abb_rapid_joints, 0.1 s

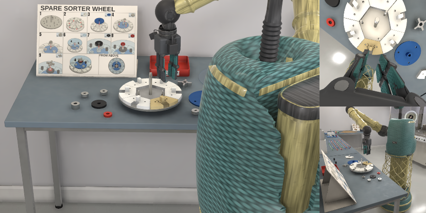R joints 133 39 46 119 -67 -65 -106, 631 -155 157, 0 -1 -100, -20 -98 1, 30. Torso joints 618. Base. Camera -724 931 958, 69 -54 -47, -61 -79 2
MoveAbsJ [132.6,38.7,46.3,119.2,-66.5,-65.0,-105.9], vmax, fine, tool0;
g_MoveTo 30.4;
Set_torso [618.2];
Set_base [0.0,0.0,0.0];

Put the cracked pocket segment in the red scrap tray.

MoveAbsJ [129.9,37.8,46.4,119.4,-68.6,-62.7,-108.1], vmax, fine, tool0;
Set_torso [616.9];
